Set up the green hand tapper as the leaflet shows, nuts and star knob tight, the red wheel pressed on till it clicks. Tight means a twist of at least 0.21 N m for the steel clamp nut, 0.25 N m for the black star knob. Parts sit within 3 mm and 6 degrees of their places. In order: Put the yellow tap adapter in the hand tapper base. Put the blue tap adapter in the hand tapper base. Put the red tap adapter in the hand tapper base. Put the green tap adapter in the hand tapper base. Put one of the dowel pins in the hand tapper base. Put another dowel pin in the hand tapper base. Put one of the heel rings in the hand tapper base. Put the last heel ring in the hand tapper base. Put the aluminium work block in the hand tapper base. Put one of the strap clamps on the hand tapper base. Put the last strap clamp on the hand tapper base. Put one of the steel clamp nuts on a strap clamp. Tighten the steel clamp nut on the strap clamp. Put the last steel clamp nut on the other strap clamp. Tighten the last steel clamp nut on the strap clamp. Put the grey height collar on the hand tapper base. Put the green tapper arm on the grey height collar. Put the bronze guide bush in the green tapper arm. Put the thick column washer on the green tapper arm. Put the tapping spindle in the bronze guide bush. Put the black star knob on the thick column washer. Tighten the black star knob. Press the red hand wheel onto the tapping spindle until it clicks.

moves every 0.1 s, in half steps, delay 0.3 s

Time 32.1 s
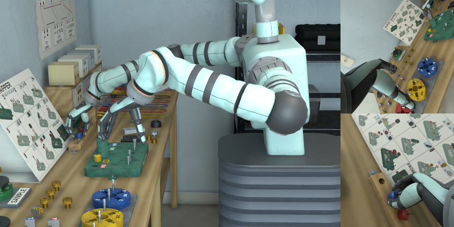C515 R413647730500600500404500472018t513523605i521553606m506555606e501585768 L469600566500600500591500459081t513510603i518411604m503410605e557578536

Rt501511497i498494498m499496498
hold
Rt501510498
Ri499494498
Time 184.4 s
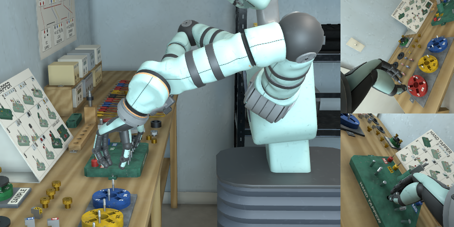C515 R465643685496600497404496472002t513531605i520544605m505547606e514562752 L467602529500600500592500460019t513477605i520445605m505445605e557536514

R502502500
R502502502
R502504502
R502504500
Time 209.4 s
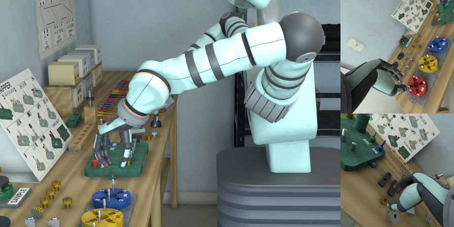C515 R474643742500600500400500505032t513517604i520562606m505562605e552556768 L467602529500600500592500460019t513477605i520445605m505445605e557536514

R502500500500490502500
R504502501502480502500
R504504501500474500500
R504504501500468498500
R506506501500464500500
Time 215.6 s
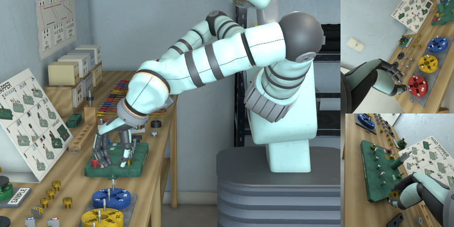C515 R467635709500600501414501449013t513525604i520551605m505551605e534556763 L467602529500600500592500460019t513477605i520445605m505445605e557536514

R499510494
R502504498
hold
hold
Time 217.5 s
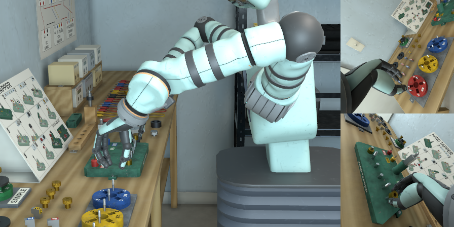C515 R465641702500600499411499455013t513525604i520551605m505551605e528560761 L467602529500600500592500460019t513477605i520445605m505445605e557536514

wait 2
R502506500
R502514500
R502516502
R502516502
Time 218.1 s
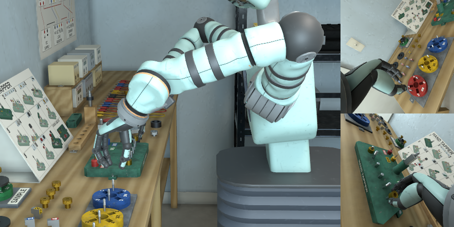C515 R465642702500600499411499455013t513525604i520551605m505551605e528561761 L467602529500600500592500460019t513477605i520445605m505445605e557536514

R502512500
R502508500
hold
hold
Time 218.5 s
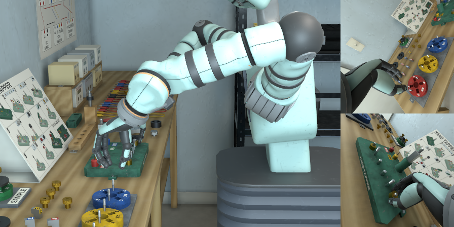C515 R465646702500600499411499455013t513525604i520551605m505551605e527563761 L467602529500600500592500460019t513477605i520445605m505445605e557536514

R502498500
hold
Rt501505499i500496499
Rt500502500i500499500m500499500
Rt500499500i500501500m500501500
Rt500499500i499501500m500502500
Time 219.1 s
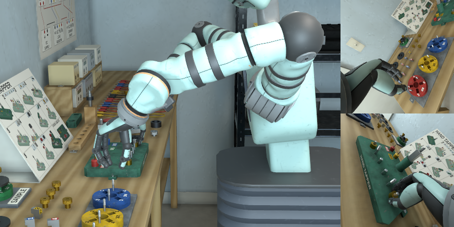C515 R465647702500600499411499455013t513525604i520551605m505551605e527564761 L467602529500600500592500460019t513477605i520445605m505445605e557536514

Rt500498500i500502500m500502500
Rt500498500i500503500m500503500
Rt500494500i500507500m500506500
Rt500495500i500507500m500506500
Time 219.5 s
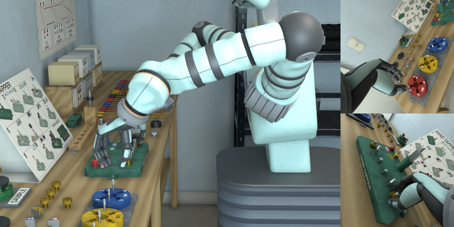C515 R465647702500600499411499455017t512523604i520552606m505553605e527564761 L467602529500600500592500460019t513477605i520445605m505445605e557536514

Rt500497500m500505500
hold
hold
hold
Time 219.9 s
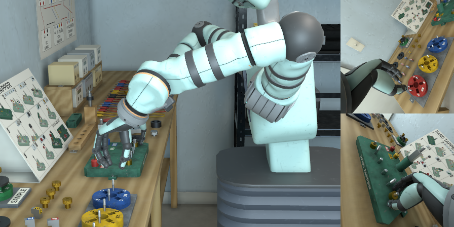C515 R465647702500600499411499455028t512518604i520559606m505559605e527564761 L467602529500600500592500460019t513477605i520445605m505445605e557536514

Rt501500500
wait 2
R502484500t500495500i500505500m500505500
R502472500500502500500t500491500i500509500m500510500
R501466504500510500500
R501466508500518500500
R501464518500526500500
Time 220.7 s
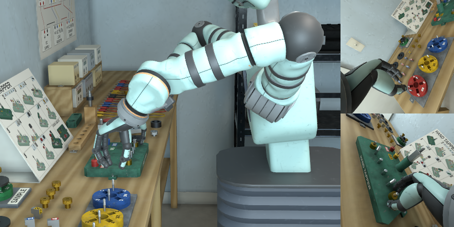C515 R465645702500600499411499455033t513516605i520562606m505562605e527562761 L467602529500600500592500460019t513477605i520445605m505445605e557536514

R500466533500532500500
R498472542500534500500
R497478548500536498500e518484503
R498482553500536498500
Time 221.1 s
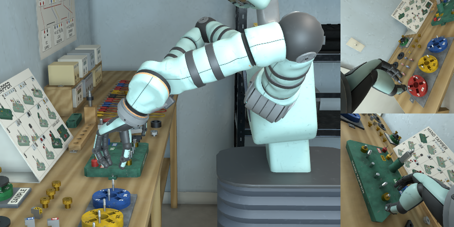C515 R465637705500600499404499470047t513510604i520569606m505570605e532559763 L467602529500600500592500460019t513477605i520445605m505445605e557536514

R498488553502536500500
R496492552502536500500
R496494554502534500500
R498496555502534500500
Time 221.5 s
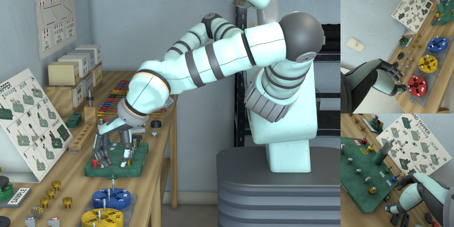C515 R464633716500600498400500498047t513509604i520569606m505570605e536557764 L467602529500600500592500460019t513477605i520445605m505445605e557536514

R498496553500536500500
R498496553500536500500
R498496553502536498500
R496496552502536498500
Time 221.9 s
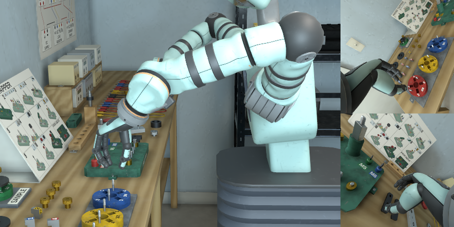C515 R463633728500600499403500525047t513509604i520569606m505570605e539557765 L467602529500600500592500460019t513477605i520445605m505445605e557536514

R496496552502536500500
R498496553502536500500
R498498553502536500500
R498500553502536500500
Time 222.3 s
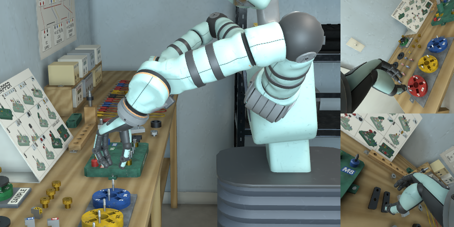C515 R461632740501600499414501551047t513509604i520569606m505570605e539557765 L467602529500600500592500460019t513477605i520445605m505445605e557536514

R498502553502534500500e487500495
R496508552502534500500e483500495
R497512550500536500500e479504494
R500518545500534500500
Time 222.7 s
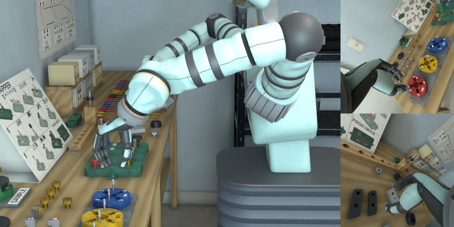C515 R460633752500600500432501573047t513509604i520569606m505570605e537557764 L467602529500600500592500460019t513477605i520445605m505445605e557536514

R499524536502532500500
R500524524502526500500
R501522514502520500500
R502520509502512500500
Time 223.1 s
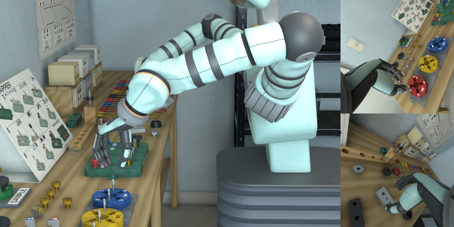C515 R459636761500600499450501587047t513509604i520569606m505570605e534558764 L467602529500600500592500460019t513477605i520445605m505445605e557536514

R502514502
R502506500500502500500
hold
hold
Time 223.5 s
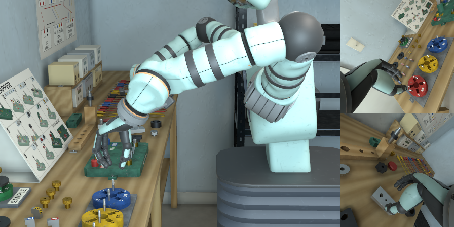C515 R459642765500600500465500594047t513509604i520569606m505570605e529561762 L467602529500600500592500460019t513477605i520445605m505445605e557536514

hold
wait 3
R506512499
R508528499
R506532501
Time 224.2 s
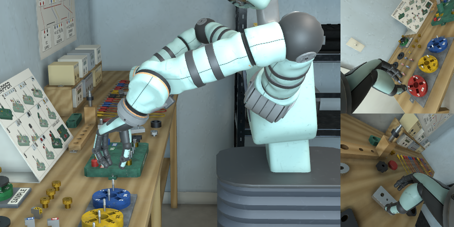C515 R459643765500600500466500594047t513509604i520569606m505570605e529561762 L467602529500600500592500460019t513477605i520445605m505445605e557536514

R502532500500500502500
R502526500
R502518498
R502506498
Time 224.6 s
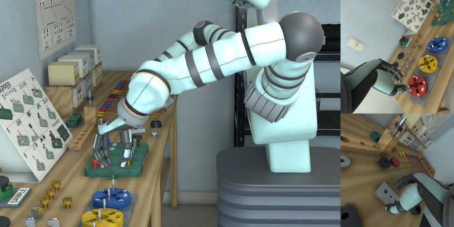C515 R459650765500600500466500594047t513509604i520569606m505570605e527564762 L467602529500600500592500460019t513477605i520445605m505445605e557536514

hold
hold
hold
hold
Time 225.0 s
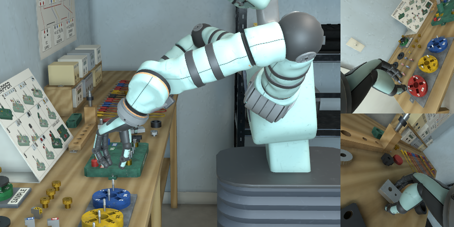C515 R460653765500600500466500594047t513509604i520569606m505570605e526566762 L467602529500600500592500460019t513477605i520445605m505445605e557536514

Rt500506500i500495500m500495500
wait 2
Rt500504500i500494500m500495500
R502498500t500504500i500494500m500495500
Rt500504500i500494500
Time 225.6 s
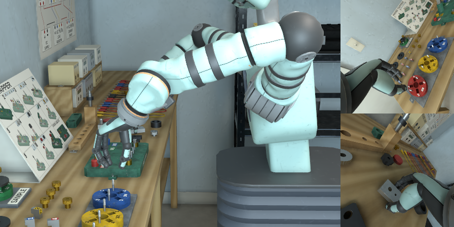C515 R460653765500600500466500594038t513514605i520565606m505565605e526566762 L467602529500600500592500460019t513477605i520445605m505445605e557536514

Rt500499500i500499499m500495500
Rt500504499i499497499m500499500
Rt501509498i499495499m500497499
Rt501514497i499493499m500497498
Rm500496499
